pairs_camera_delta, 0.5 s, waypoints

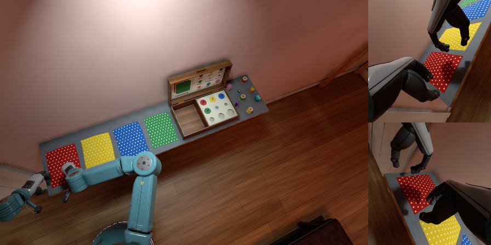R -516 244 1009, -9 38 92, -75 -63 19, 35, tips 15 22 124, 21 72 125, 4 72 125. L -638 289 978, -9 38 92, -2 92 -38, 35, tips 15 -22 124, 21 -72 125, 4 -72 125. Base. Camera 1136, 9 -38 -92

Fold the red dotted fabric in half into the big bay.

R: position x=-15 y=+21 z=+49 rotation rx=+0.0 ry=+0.0 rz=+0.1 grip=+1 thumb thumb_x=+0 thumb_y=+0 thumb_z=+0 index index_x=+0 index_y=+0 index_z=+0 middle middle_x=+0 middle_y=+0 middle_z=+0 | L: position x=+1 y=+16 z=+52 rotation rx=+0.1 ry=+0.0 rz=-0.1 grip=+1 thumb thumb_x=+0 thumb_y=+0 thumb_z=+0 index index_x=+0 index_y=+0 index_z=+0 middle middle_x=+0 middle_y=+0 middle_z=+0 | base forward=+0 left=+0 turn_left=+0.0
